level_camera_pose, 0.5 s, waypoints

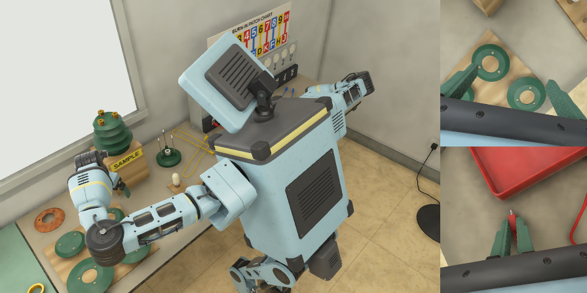R 243 1146 1281, -44 87 -23, -47 -1 88, 11. L -430 956 797, 7 97 23, 97 -1 -25, 110. Base. Camera 1163, -2 68 73, 100 3 0
R561787570456587477453499588011 L392739449507597523597499475110 B500500500

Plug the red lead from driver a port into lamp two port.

R559763566450586491480499598000
